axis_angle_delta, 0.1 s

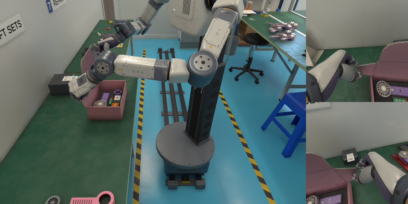R 500 -221 181, 57 35 -74, 52 -86 0, 3, tips 15 33 124, 16 58 126, 7 44 74, -10 40 66, -22 39 60. L 673 70 181, -7 -44 -90, -99 15 0, 4, tips 15 -33 124, 16 -59 126, 6 -44 74, -10 -40 66, -22 -39 59. Camera 780 826 671, -41 -69 -60, -86 51 0

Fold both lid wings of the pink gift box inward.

right position: 0.2 0.0 0.0; rotation: 0.00 -0.01 -1.00 1.5; gripper: 0.0; thumb: 0.0 0.4 0.0; index: 0.1 -0.6 0.0; middle: 0.0 0.0 0.0; ring: 0.0 0.0 0.0; little: 0.0 0.0 0.0
left position: 0.1 -0.1 0.0; rotation: -0.01 0.01 1.00 1.5; gripper: 0.0; thumb: 0.0 -0.4 0.0; index: 0.0 0.4 0.0; middle: 0.0 0.0 -0.1; ring: 0.0 0.0 0.0; little: 0.0 0.0 -0.1
